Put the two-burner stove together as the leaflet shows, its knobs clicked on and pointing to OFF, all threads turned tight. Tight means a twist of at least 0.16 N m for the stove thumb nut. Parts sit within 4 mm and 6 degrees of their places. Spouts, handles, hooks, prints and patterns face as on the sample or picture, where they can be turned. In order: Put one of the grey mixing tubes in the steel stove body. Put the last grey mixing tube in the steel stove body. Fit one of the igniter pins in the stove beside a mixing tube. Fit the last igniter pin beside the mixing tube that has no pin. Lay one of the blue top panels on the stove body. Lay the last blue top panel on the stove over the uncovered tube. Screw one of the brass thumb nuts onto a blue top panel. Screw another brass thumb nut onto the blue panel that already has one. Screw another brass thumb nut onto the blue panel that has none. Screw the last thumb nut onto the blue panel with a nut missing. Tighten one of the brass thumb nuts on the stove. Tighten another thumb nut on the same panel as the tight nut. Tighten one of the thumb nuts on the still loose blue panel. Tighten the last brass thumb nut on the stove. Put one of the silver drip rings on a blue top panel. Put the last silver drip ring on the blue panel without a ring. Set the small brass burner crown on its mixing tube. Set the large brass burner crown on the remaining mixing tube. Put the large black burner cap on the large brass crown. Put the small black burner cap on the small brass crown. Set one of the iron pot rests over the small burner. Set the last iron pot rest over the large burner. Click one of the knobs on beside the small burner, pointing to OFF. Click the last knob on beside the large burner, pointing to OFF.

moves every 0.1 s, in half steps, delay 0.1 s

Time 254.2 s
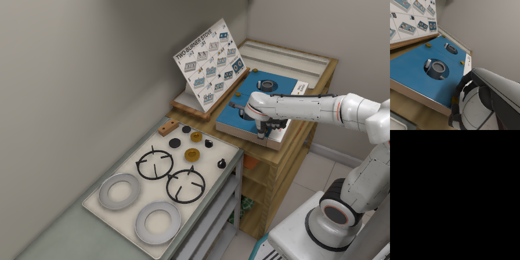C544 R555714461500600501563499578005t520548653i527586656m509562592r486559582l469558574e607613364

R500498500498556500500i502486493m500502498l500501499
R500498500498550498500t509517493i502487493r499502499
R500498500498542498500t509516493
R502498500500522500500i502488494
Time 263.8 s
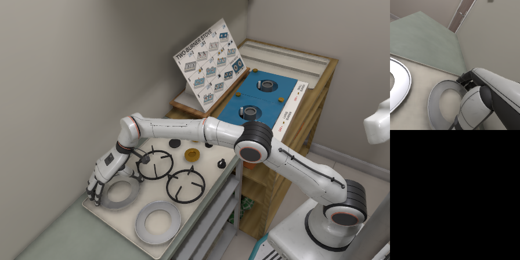C544 R406728406499600500414499449137t521475670i530657673m506657674r482654671l461648645e531653394

R504498500i500495502
Ri500493503m500496502r500499500l500500501
R504496500i499490504m500495502r500498501
hold
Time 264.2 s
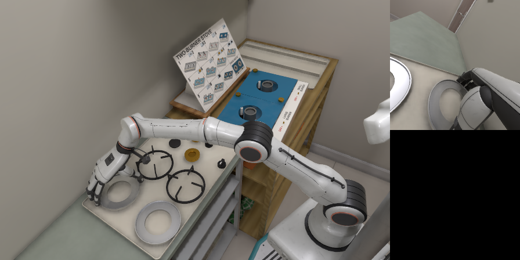C544 R406728406499600500414499449137t522478670i530657672m506658673r482652671l460650644e531653394

R504496500l500499501
hold
hold
R502480498
R504462500
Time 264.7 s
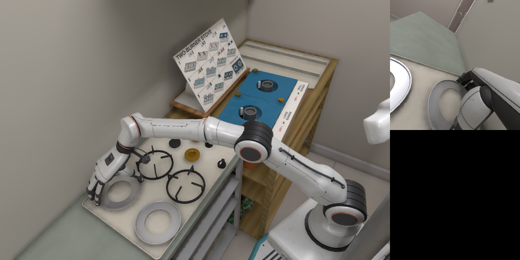C544 R406728406499600500414499449137t522477670i530657673m506657674r482651672l461648645e531652394

R517440509500504500500
R536428522500506500500
R559432540500510500500
R574452551500514500500
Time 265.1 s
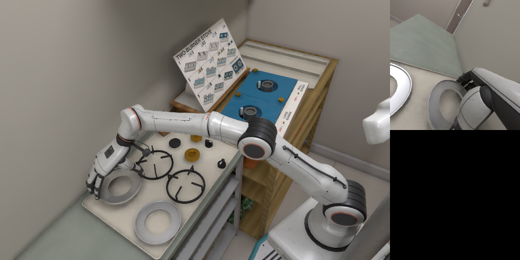C544 R410717408499600500413500451137t522477670i530657673m506657674r482651672l461648645e535647394

R582470557500516500500t498506502i500490503
R586478556500518500500
R590486558500518498500
R588488560500516498500
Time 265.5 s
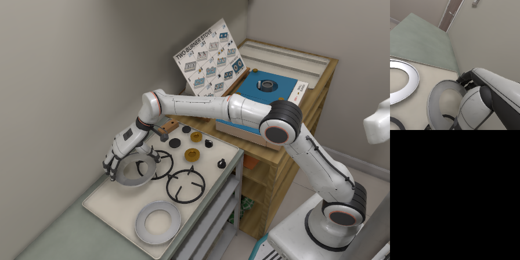C544 R427710420498600500407498462137t521477670i530656673m506656674r482651672l461648645e550633394

R586492560500516498500
R588490560500516498500
R588490558502516498500
R586490560502518498500
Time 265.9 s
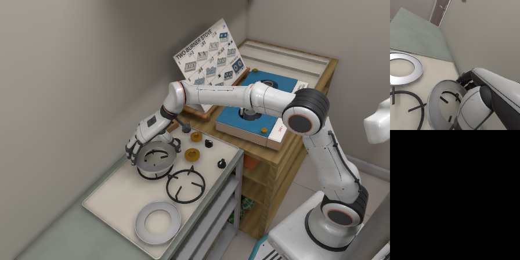C544 R446708434498600500403498475137t521477671i530656673m506656674r482651672l461648645e564624393

R586492562500518496500
R588492562500516496500
R586490562500516498500
R587490564502518498500
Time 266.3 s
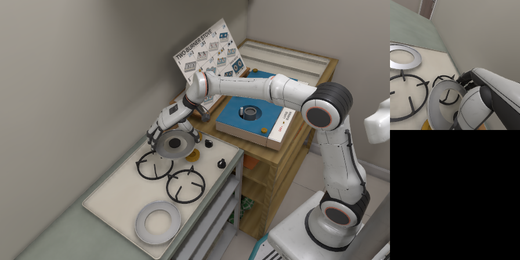C544 R464707447498600500401498488137t521477671i530656673m506656674r482651672l461648645e575619392

R584490562502516498500
R585492564500516498500
R585490566500518498500
R583492565500518498500
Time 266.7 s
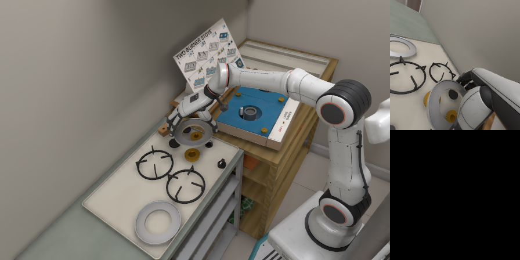C544 R483705461498600501400498501137t521477671i530656673m506656674r482651672l461648645e584617390

R581490565502516498500
R581492567502516496500
R583490569500518498500
R581490569500518498500
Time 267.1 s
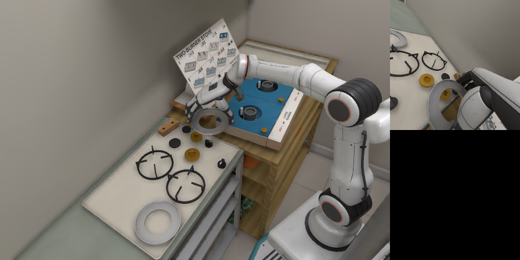C544 R498704474498600501401498513137t521477671i530656673m506656674r482651672l461648645e588616390

R579490571502516498500
R577492571502516498500
R579492571502518498500
R579492571500518498500
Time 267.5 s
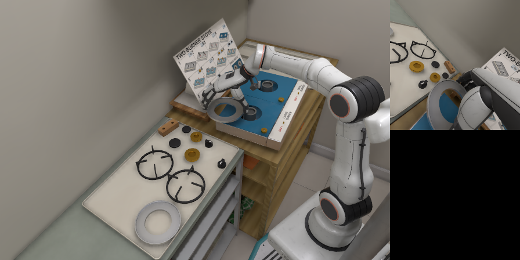C544 R518703491499600501404498527137t521477671i530656673m506656674r482651672l461648645e591617393

R577490569500516498500
R577490573502516498500
R577490571502518500500
R575490571502518500500
